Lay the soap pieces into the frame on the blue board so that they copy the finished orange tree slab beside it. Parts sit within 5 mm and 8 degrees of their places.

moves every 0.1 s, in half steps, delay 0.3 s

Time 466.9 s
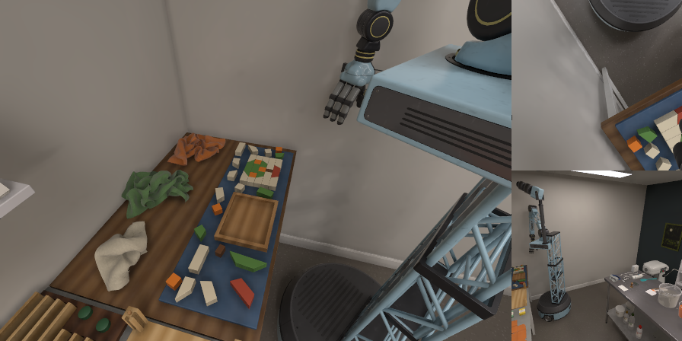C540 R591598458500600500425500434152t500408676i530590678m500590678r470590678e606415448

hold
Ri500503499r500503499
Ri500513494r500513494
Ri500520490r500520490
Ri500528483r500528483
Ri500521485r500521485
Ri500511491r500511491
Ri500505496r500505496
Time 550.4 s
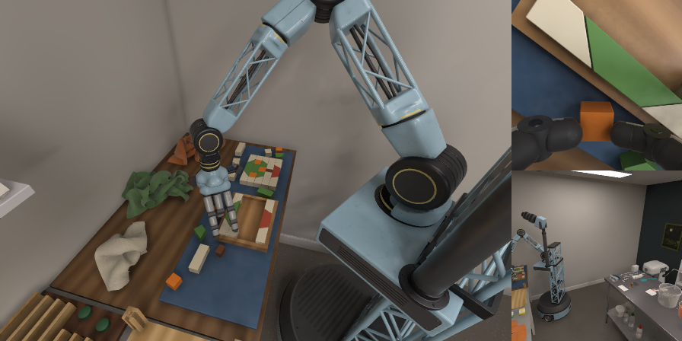C540 R472657382504599490538489408022t500476658i530609669m500521660r470608669e543507423

R572502440499572498500i500499501r500499501
R561508452499560498500
R539508471499540498500
R519506486499520498500
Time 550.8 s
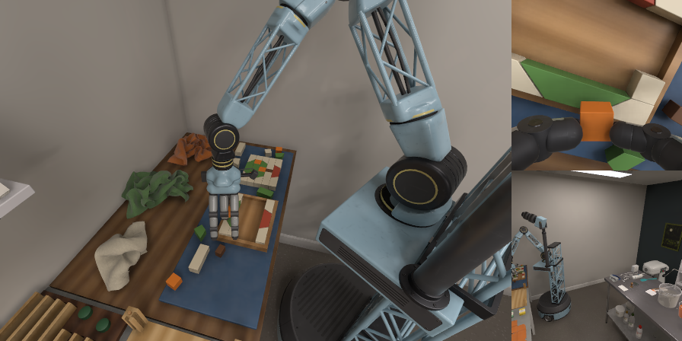C540 R483651374500599490501490401022t500476658i530606670m500521660r470606670e551495412

hold
hold
hold
R500502500504498499500
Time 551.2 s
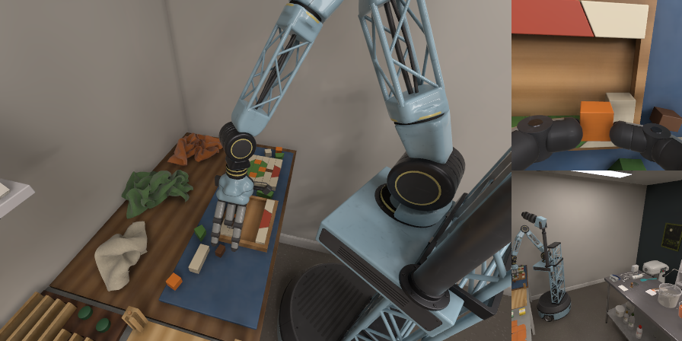C540 R490652368498599489475489404022t500476658i530606671m500521660r470605671e552489402

R500504503507496499500
R500504500507496499500t500502500i500501499r500501499
R501506502i500502499r500502499
R500510500r500503498
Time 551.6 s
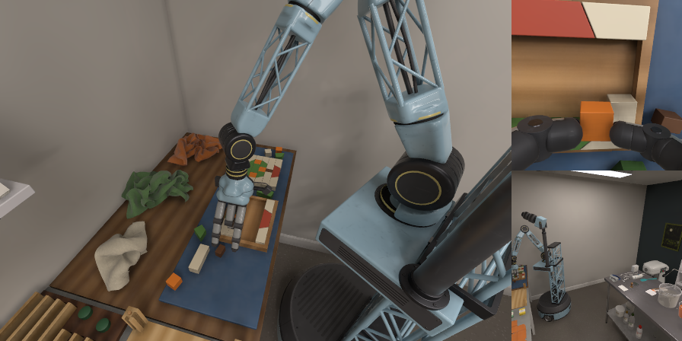C540 R490653369499600491476491403022t500476658i530606671m500521660r470605671e552489401

R500516500i500502499m500497499
R500520500
R500520500i500501499r500502499
R499514498
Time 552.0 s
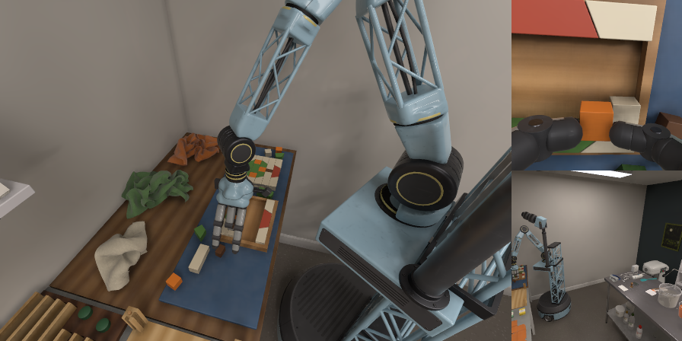C540 R490655369499600493477493403022t500476658i530608670m500521660r470607670e550489399

R499508498i500501499
R497504497i500501499
hold
R497500497
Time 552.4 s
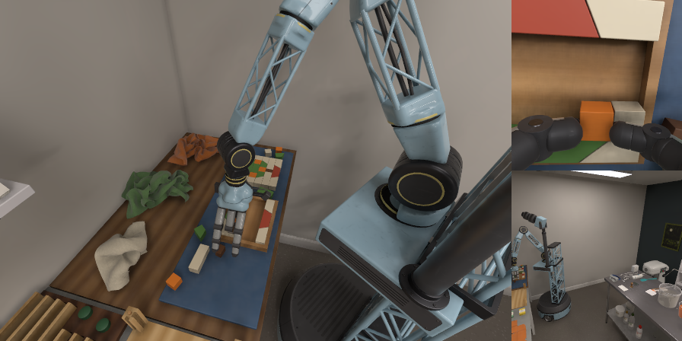C540 R490658369499600493477493403022t500476658i530609669m500521660r470610668e547491399

R496498498
hold
R499500498
hold
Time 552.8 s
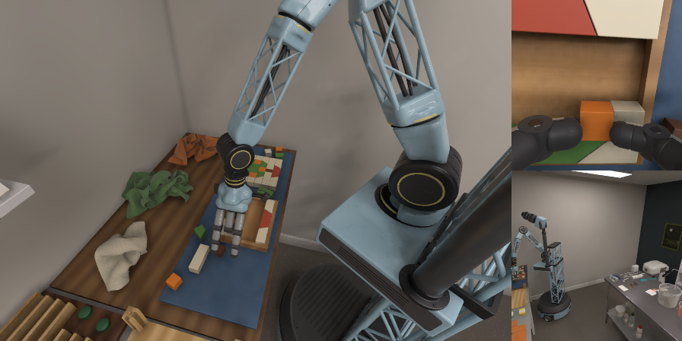C540 R490658368499600493477493403022t500476658i530609668m500521660r470610668e546492399

hold
Rt500501499m500499499
R500502500t500501500m500501500
Rt500499500
hold
Rt500498500m500502500
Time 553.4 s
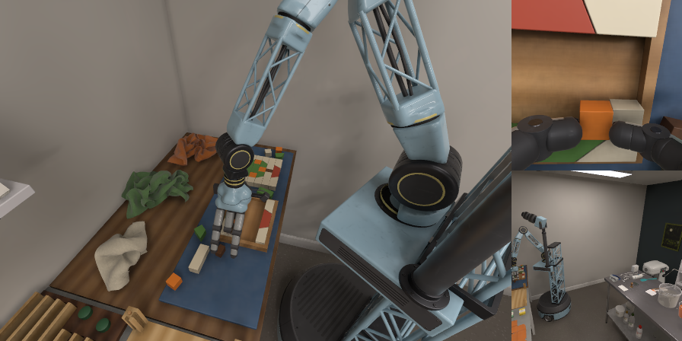C540 R489658368499600493477493403022t500476658i530609668m500521660r470610668e545492399

Rt500497500i500505497m500504500r500505497
Ri500510493m500504500r500510493
Ri500511492r500511492
R500492500i500509493r500508493
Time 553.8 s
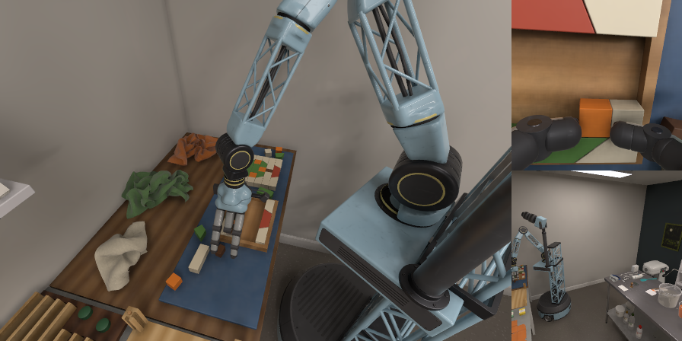C540 R489659368499600493477493403024t500475658i530609668m500522660r470610668e545492399

R499482498i500506495r500505495
R495470494500490500500i500504497r500505496
R488466486500478500500r500503497
R475474471500456500500i500501499
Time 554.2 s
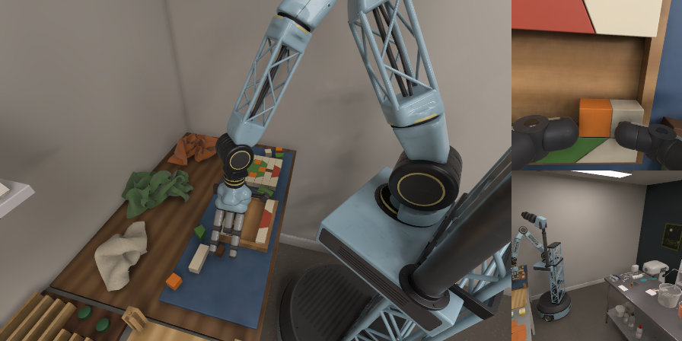C540 R489658368499600493477493403030t500473658i530620660m500525660r470620661e546492399

R462486459500438500500r500505496
R455496452503424500500r500503497
R452500449503420500500
R453502446501418502500r500505496
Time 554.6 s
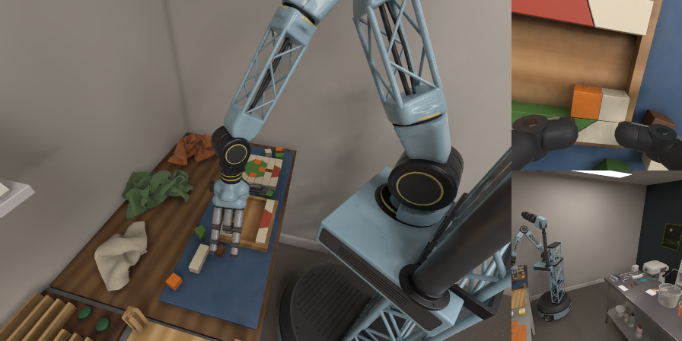C540 R487652365500600493493493400030t500472658i530624657m500525660r470619662e548491400

R452502449501420502500r500505496
R452506449501420502500r500508493
R454512447501420502500r500504496
R458518452500424503500
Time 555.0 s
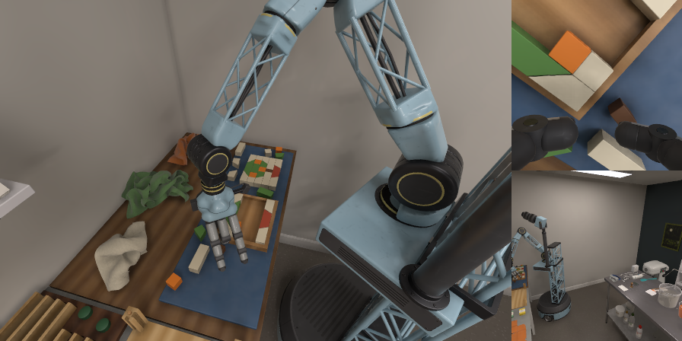C540 R477652355503600495547494412030t500472658i530624657m500525660r470619662e539498404

R463520458500434503500
R475516469500454503500
R484512482500474500500
R495506494500488500500
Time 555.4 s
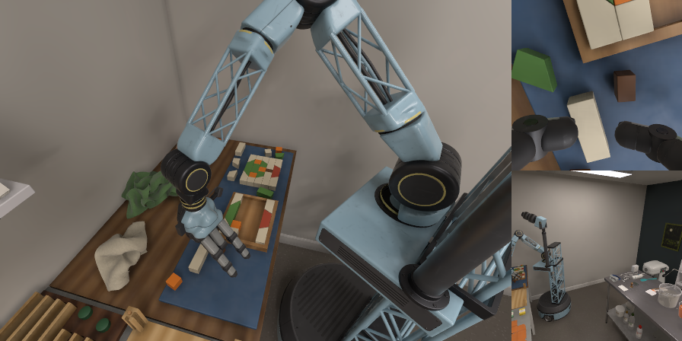C540 R468654344504600498587495452030t500472658i530624657m500525660r470624657e528509406

hold
hold
hold
R500500500
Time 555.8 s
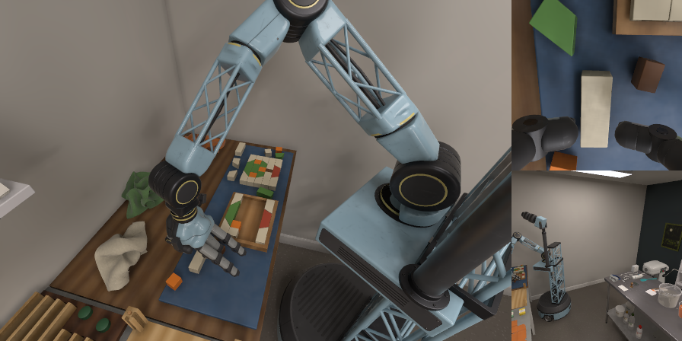C540 R464657340505600499596495474030t500472658i530624657m500525660r470625657e522515406

hold
R501510502e495510507
R500522503500502500500
R500528503
R500522500
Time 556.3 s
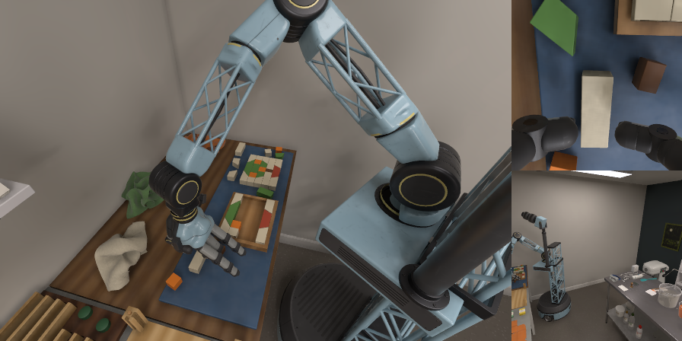C540 R464657340504600499596496474030t500472658i530624657m500525660r470625656e522515406

R503512500
hold
R500500500
hold
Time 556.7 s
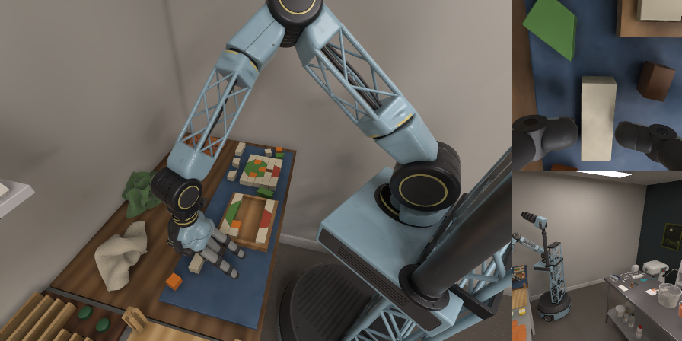C540 R464661340504600499596495473030t500472658i530624657m500525660r470625656e520518406

Rt500502499m500499500
Rt500505499m500495500
hold
Rt500504500m500495500
Rt500503500m500499500
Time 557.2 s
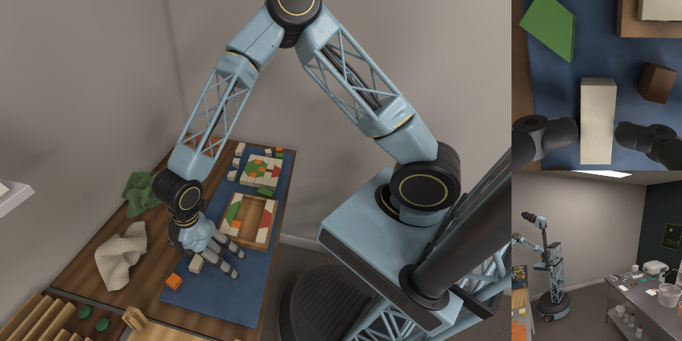C540 R464662340504600499596496473029t500473658i530624657m500525660r470625656e520518406

Rt500499500m500498499r500499501
R500498500t500500499i500494505m500496498r500494505
R500488500i500493506r500493506
R501472502t500502499i500492506m500496499r500492506
R510454505i500492506r500492506
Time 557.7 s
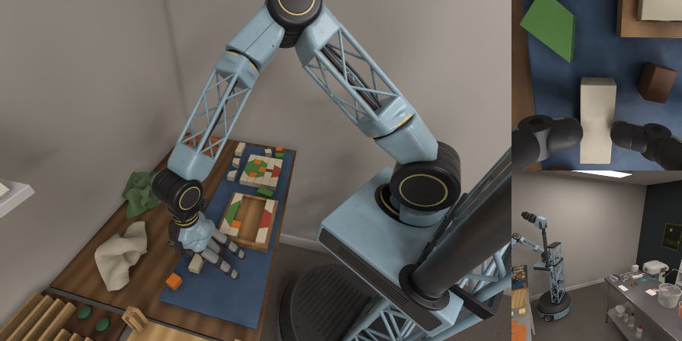C540 R464662340504600499596496473022t500476658i530624657m500521660r470624657e520518406

R523444514i500492506r500492506
R555450532t500503499i500492505m500496499r500493505
R587466551500498500500i500493505r500493505
R613486566i500495503r500494504
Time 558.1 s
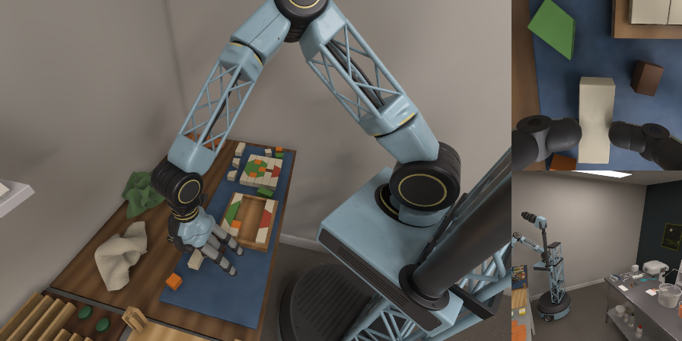C540 R465655341504600499596496473022t500475658i530614665m500520660r470615665e523515407

R626500571
R624508569
R611512563500498497500e575466525
R578512546e548482519
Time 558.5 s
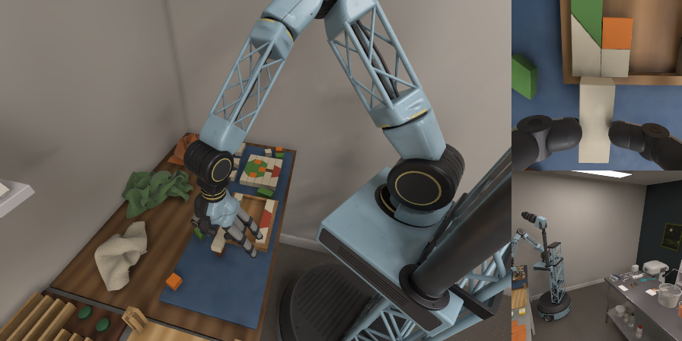C540 R484650352503600499597497474022t500475658i530607670m500520661r470607670e538503411

R544510526e523494511
R516504510
hold
hold
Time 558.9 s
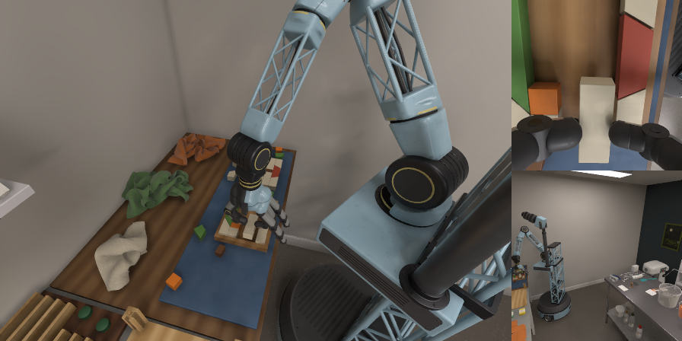C540 R503652363504600499597496475022t500476658i530606671m500520661r470606671e554495415

R499500498
hold
R498502501500498500500
R498504504500496500500i500501499r500501499
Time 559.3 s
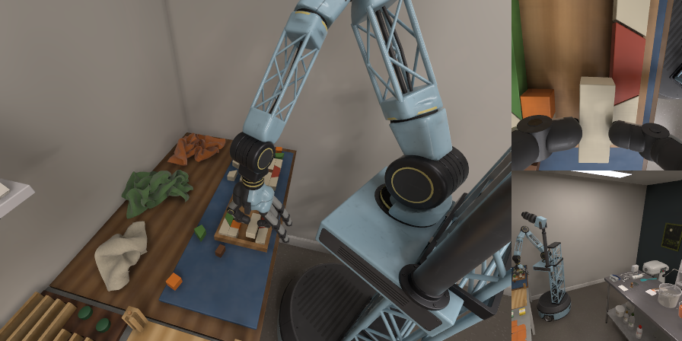C540 R505652364505600500597496475022t500476658i530606671m500520661r470606671e555495416

R500506503i500502499r500502499
R501506502r500502498
R500510500i500502499r500502499
R500516500r500502499
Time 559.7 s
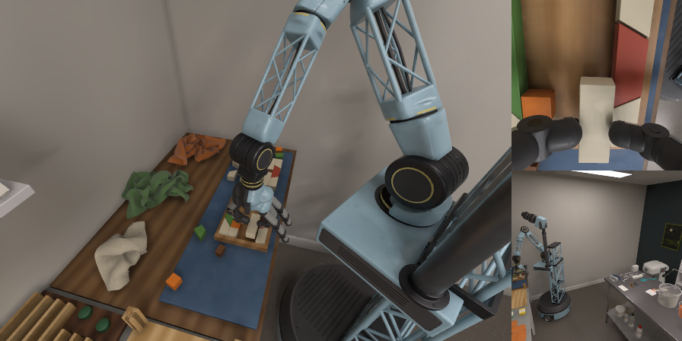C540 R504653364505600500597495477022t500476658i530606670m500520661r470606671e554495416

R500520500i500501499r500502499
R502520499i500502499
R502516499
R503510497
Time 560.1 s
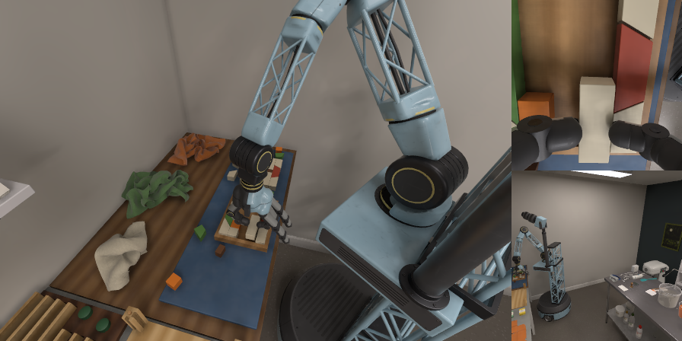C540 R504656364505600500597495476022t500476658i530608669m500520661r470609669e552497417

R505504496
R503500495
R502500496
hold
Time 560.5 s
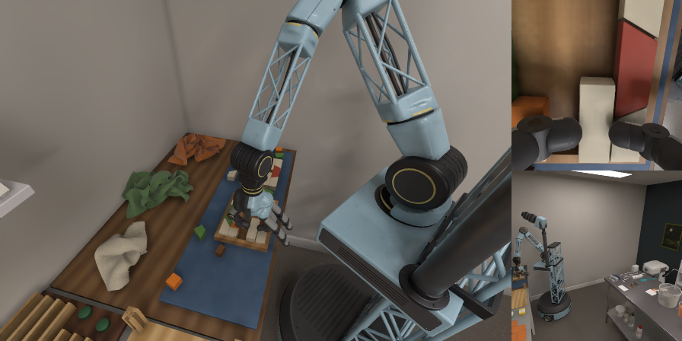C540 R505659364505600500597495476022t500476658i530610668m500520661r470609669e549498416

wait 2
Rt500501499m500498499
Rt500501500m500499500
Rt500499500m500501500
R500502500
Rt500498500m500502500
R500500500t500498500i500502499m500504500r500502499
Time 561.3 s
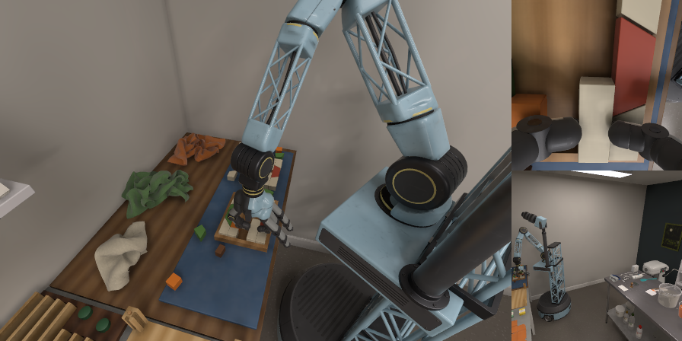C540 R505659363505600500597495477022t500475658i530610668m500520661r470609669e549498416

Rt500496500i500503498m500506500r500504498
Rt500498500i500505497r500505496
Ri500508494m500502500r500508494
R500490500i500509493r500509493
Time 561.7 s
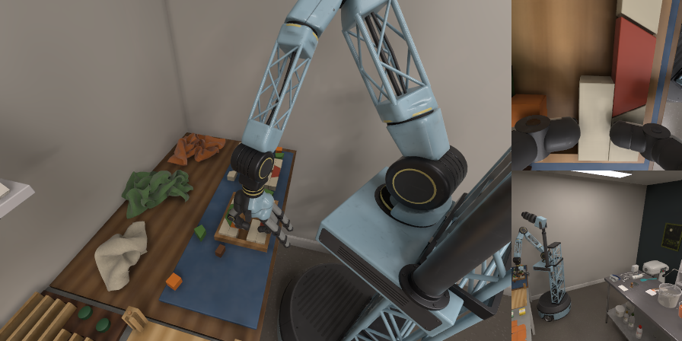C540 R505659363505600500597495477025t500474658i530611668m500522661r470610668e549498416

R501480504i500507494r500510491
R504470520498506501500i500505495r500507493
R507466542498514501500
R512472580500526500500i500505496r500505496
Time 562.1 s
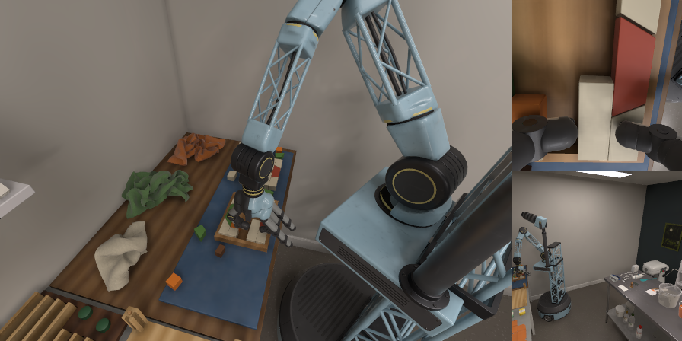C540 R505659363505600500597495477031t500472658i530619662m500526661r470617664e549498416

R516484616499536498500i500505496
R520496642499542498500
R523498650500546500500r500504496
R521500649502546499500
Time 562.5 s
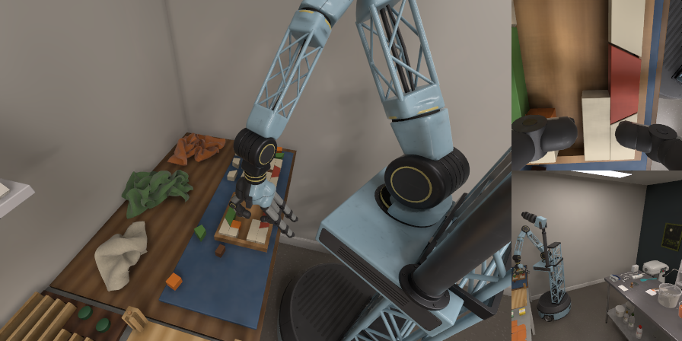C540 R506652372504600499594496467031t500472658i530620661m500526661r470619662e560493418

R521500649502546499500
R523502650502546499500r500504496
R524500649502546499500
R524500649502546499500
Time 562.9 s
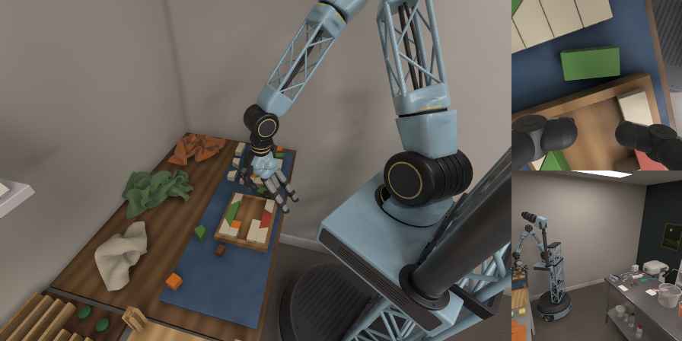C540 R510652401504600497580495440031t500472658i530624657m500526661r470622659e576493427

R523502650500546500500
R523506650500546500500
R523510648502546499500
R519516637502544499500
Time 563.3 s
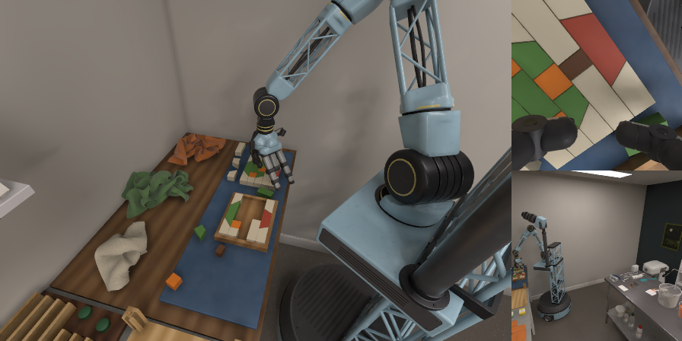C540 R514652432504600495556494417031t500472658i530624657m500526661r470622660e588496435

R519520622503538500500
R514518586503526500500
R508514549503516500500
R499508517
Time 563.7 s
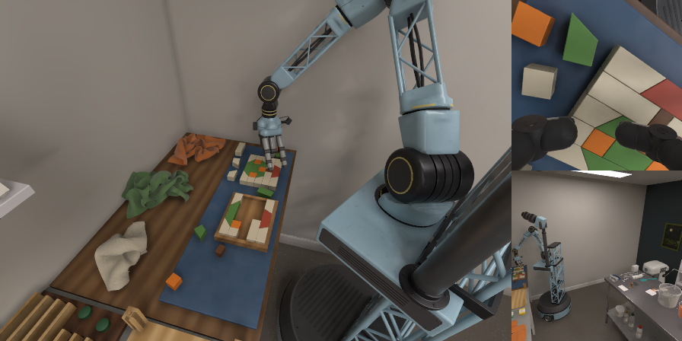C540 R518653462502600493526493404031t500472658i530624657m500526661r470622660e594502444

R500504503
hold
hold
hold
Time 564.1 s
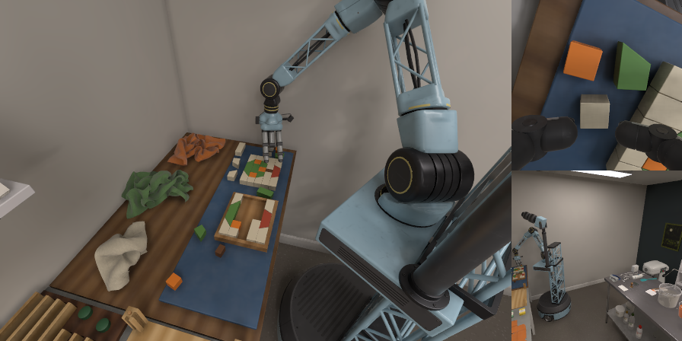C540 R520656474501600493512493401031t500472658i530624657m500526661r470622660e595506448

hold
R498512501e499512511
R498524501
R498528501
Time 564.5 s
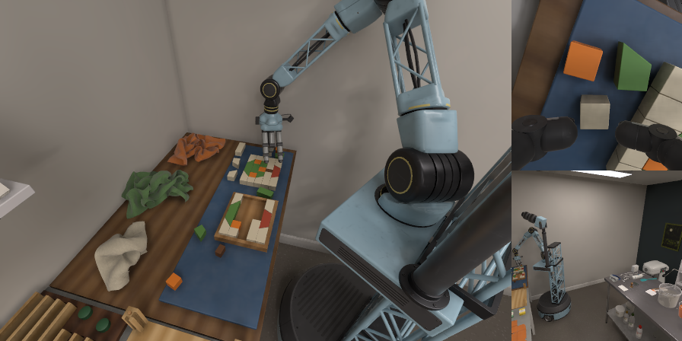C540 R520656474501600494513494401031t500472658i530624657m500526661r470622660e595506448

R500520500
R500510500
hold
hold
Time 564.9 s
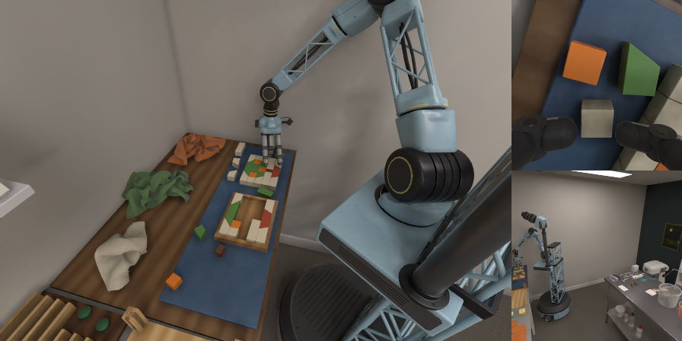C540 R520661474501600494513494401031t500472658i530624657m500526661r470622660e594509450

R502500499
hold
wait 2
R500502500
hold
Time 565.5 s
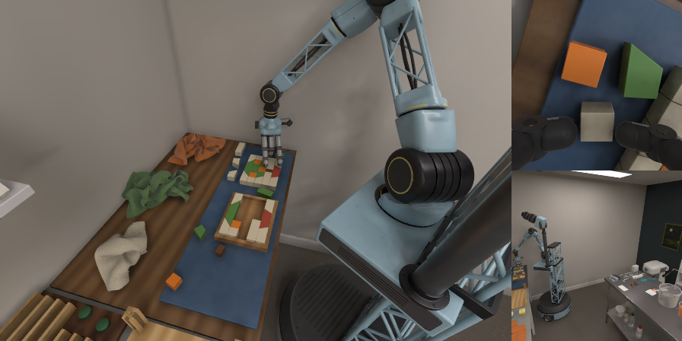C540 R520662474501600494513494401031t500472658i530624657m500526661r470622660e594509451

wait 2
Rt500502500m500498500r500503497
Rt500505500m500494500
hold
Rt500504500m500494500
Rt500499499m500498499
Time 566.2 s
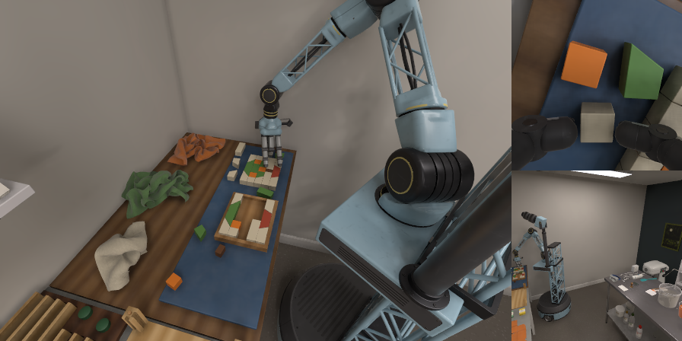C540 R520662475501600494513494401030t500472658i530624657m500525661r470622660e594510451

Rt500500499i500498502m500496498r500502498
Ri500496504r500499500
Rt500502499i500494505r500498501
Ri500495504r500499501
Ri500496503
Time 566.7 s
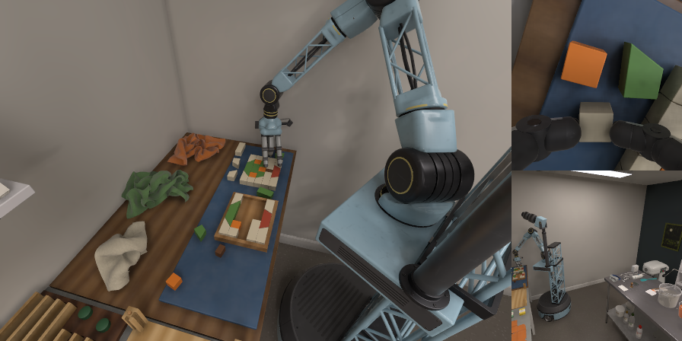C540 R520662474501600494513494401023t500475658i530624657m500521660r470620661e594509451

Ri500495503m500497499r500501499
R500498500t500502499i500495504
R499486498i500493505m500496498r500499501
R499470498500502500500t500503499i500493505r500496503
